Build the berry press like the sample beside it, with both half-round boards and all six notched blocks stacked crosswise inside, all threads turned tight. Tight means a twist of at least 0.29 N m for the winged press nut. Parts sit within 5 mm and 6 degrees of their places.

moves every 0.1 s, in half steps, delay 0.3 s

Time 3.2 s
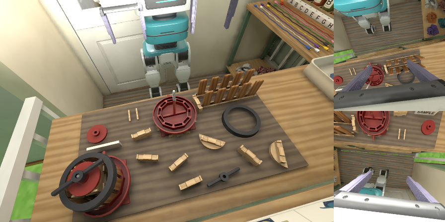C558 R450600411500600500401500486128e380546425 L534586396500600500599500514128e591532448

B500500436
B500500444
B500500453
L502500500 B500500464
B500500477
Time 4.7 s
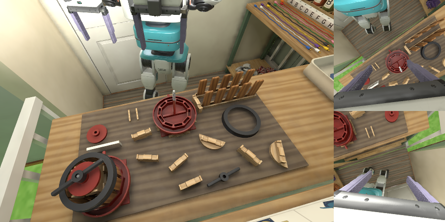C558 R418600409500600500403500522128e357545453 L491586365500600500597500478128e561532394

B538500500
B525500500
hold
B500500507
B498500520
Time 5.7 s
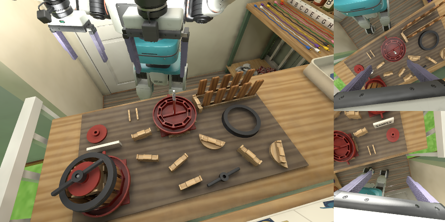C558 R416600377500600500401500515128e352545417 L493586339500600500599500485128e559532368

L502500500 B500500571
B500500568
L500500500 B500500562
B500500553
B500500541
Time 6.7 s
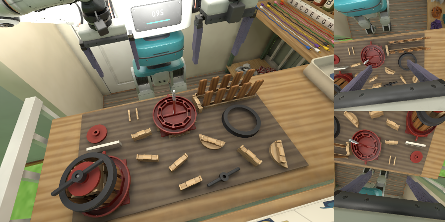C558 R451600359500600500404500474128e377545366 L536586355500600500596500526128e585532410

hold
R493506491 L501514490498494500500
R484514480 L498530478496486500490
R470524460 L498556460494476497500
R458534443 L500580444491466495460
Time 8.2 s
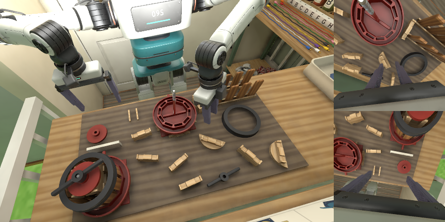C558 R431617332500600501404500474128e367560369 L537634321519598489555499583043e569545388

L502546482496488496500
L501522494
L500508500
hold
hold
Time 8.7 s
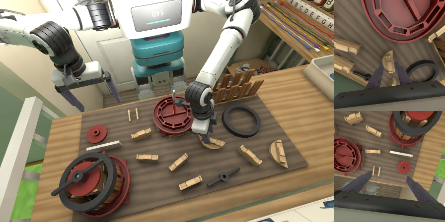C558 R431617332500600500404500474128e366560369 L537653311528596490535499594043e555561378

hold
L500514498
L500530498
L500536498e506528499
L500530500498500500460
L500516500498500500460
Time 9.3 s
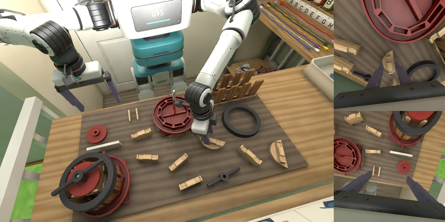C558 R431617332500600500404500474128e367560369 L537654311528596490535500594043e555562377

L498504500500502500460
L500500500500500500462
L500500500
hold
L500498500
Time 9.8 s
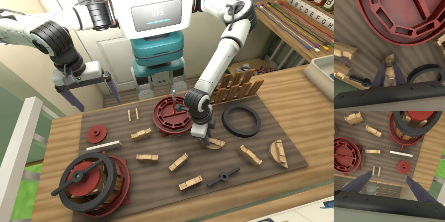C558 R431617332500600500404500474128e366560369 L537661311528595489536500593017e556567377

L500486500
L500468500
L494446503500498502500
L483430510500492500500
L461430524500482500500
L435440539500472500500
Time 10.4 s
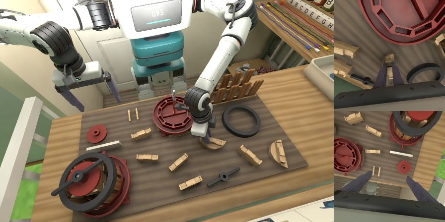C558 R431617332500600500404500474128e366560369 L537657311528595489535500594017e556565377

L418446549502462500500
L409450554502458500500
L412456553500460500500
L416466549500462500500
L427492544500466500500
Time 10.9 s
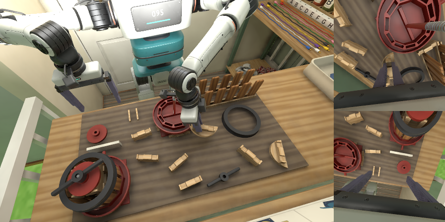C558 R431617332500600500404500474128e367560369 L524640319529596495515501599017e550555378

L440522536502472500500
L459544524502482500500
L476552513500490500500
L489540505
L498520502e496504500
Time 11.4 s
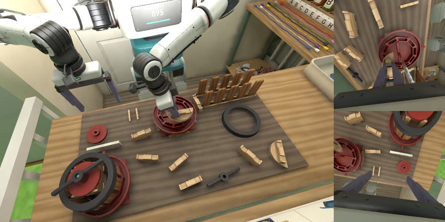C558 R431617332500600500404500474128e367560369 L502635331529595505482500598017e536554378

L500508500
hold
hold
hold
L501500508
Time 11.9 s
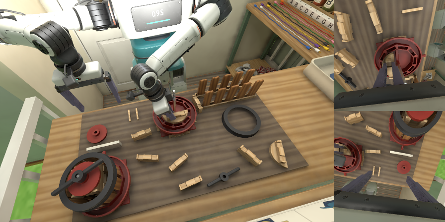C558 R431617332500600500404500474128e367560369 L499644333529596506477500597017e533558377

L500502516
L499508512
L500516504e502512496
L500522500e505524492
L500526500e505526492
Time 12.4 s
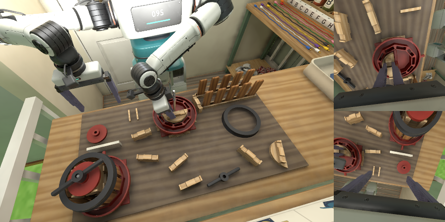C558 R431617332500600500404500474128e366560369 L499644335529596506477500597017e534557377

L500526500
L498522500
L498512500
hold
hold
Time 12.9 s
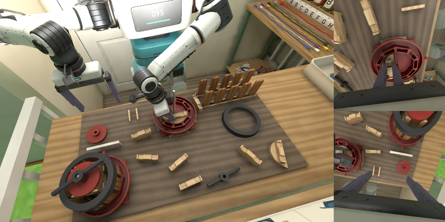C558 R431617332500600500404500474128e366560369 L499651335529595507477500597017e535562376

L500502500500500500510
L500502500500500500506
hold
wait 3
L500492500
L500478500
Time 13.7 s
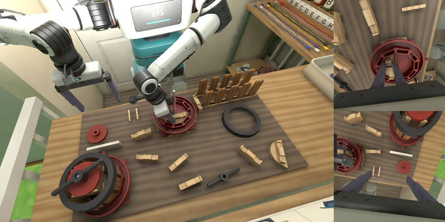C558 R431617332500600500404500474128e366560369 L499652335529595507477500597023e534563376

L500452500
L500424500
L502400500
L502386500
L500382500
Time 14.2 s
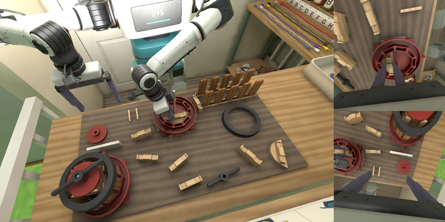C558 R431617332500600500404500474128e366560369 L499644335529596506477500597023e535560376

L500388500
L500410500
L500440502
L500468502
L500488500
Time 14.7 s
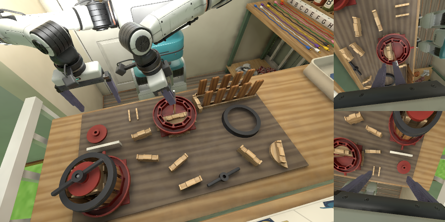C558 R431617332500600500404500474128e367560369 L499614335529596506477501597023e536546381

hold
hold
hold
L500500500
B500500495
B500500480
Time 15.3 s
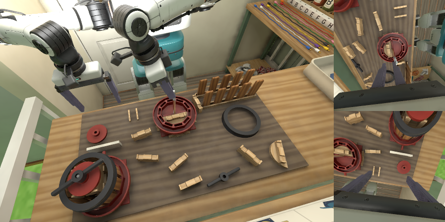C558 R431617332500600500404500474128e367560369 L499608335529596507477500597023e534543383

R498500500 B500500463
R496500502 L496500500 B500500451
R496500502 B500500449
B500500458
B500500476
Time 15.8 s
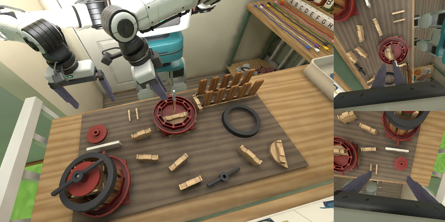C558 R422617335500600500402500481128e362560375 L490608334529596504485500599023e530543379

hold
R504500498 L504500498
hold
hold
hold
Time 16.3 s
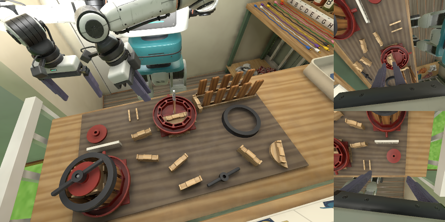C558 R411617342500600500400500491128e354560391 L478608333530595501495500600023e521543373

L514504498500496502500
L535510492500490504500
L566520485499480508500
L591526480499472510503
L607530476499468512500
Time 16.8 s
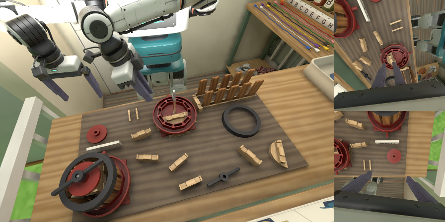C558 R411617342500600500400500491128e354560390 L481608333529596502493500600023e523543373

L614532472499466512507
L614532472497466512500
L614532472495466511504e600510519
L614532472495466511500
L614532472495466511504
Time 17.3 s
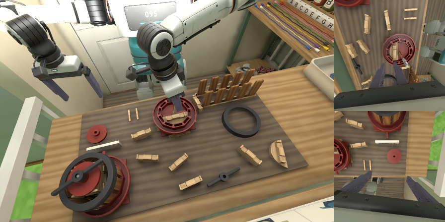C558 R411617342500600500400500491128e354560390 L507616327518598506465500594030e549544372

L614532470493466509500
L614532470491464509504
L614532470491464509500
L616532469491466509500
L616532469491466507500e545522527
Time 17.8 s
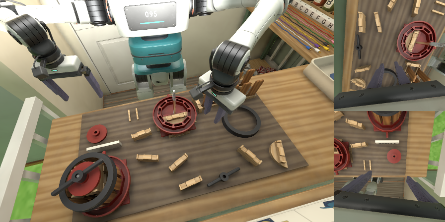C558 R411617342500600500400500491128e354560390 L539625319505600504437500578042e575550378

L616532469489466507500
L614530468487466505500
L616532469489466505500
L616530467487466505500
L616530469487466505500
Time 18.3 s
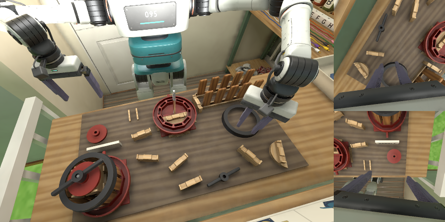C558 R411617342500600500400500491128e354560390 L571634311497600495415500553042e590557386

L608532472488468503500
L593538474490474501500
L565550481492482499500
L536558488494488499500
L515542494
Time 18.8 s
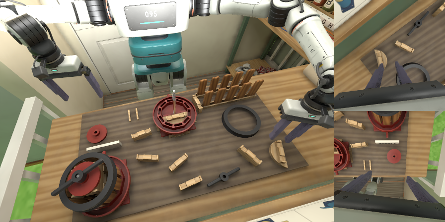C558 R411617342500600500400500491128e354560390 L602643304495599484403499524042e595567389

L502522496
hold
hold
hold
hold
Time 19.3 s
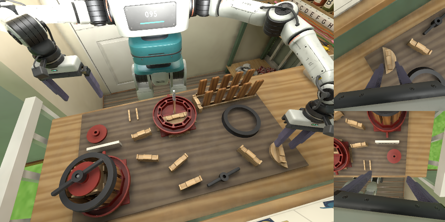C558 R411617342500600500400500491128e354560390 L609653302497598480401500516042e594574387

L502516502
L502532502
L500538502
L498530500500500500460
L500518500500500500460
L500506500500500500460
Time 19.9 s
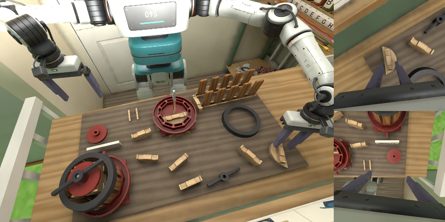C558 R411617342500600500400500491128e354560390 L609657302497598480401500516042e594576387

L500500500500500500468
hold
hold
L500496500
L500482500
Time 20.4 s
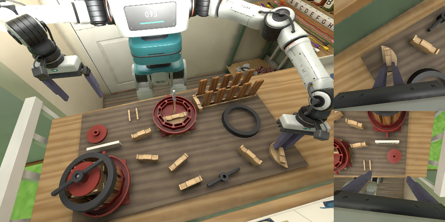C558 R411617342500600500400500491128e354560390 L609661302497598480401500516017e594578386

L496466502500502500500
L483448510500506500500e513458513
L465438522500512500500e525452531
L443442544500520500500e538454553
L426452566502526500500
L420456584502530502500
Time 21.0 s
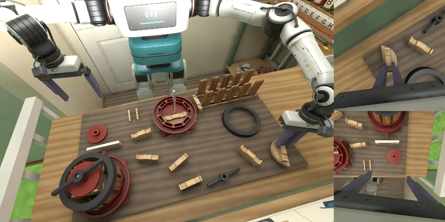C558 R411617342500600500400500491128e354560390 L608654303497598480402500518017e595573388

L423456592502532502500
L427456598502532502500
L428458601502532502500
L430458601502532500500
L431456599502530500500e518502556
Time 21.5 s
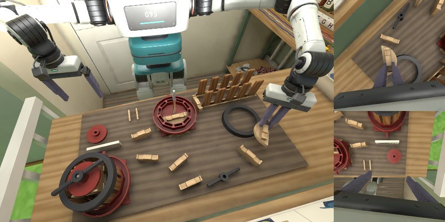C558 R411617342500600500400500491128e354560390 L589640321493598481409501542017e607564407

L429458595504530502500e513502546
L426464588504530502500e508504533
L418480581502532500500e504500519
L407492576502534500500
L393498560502536502500
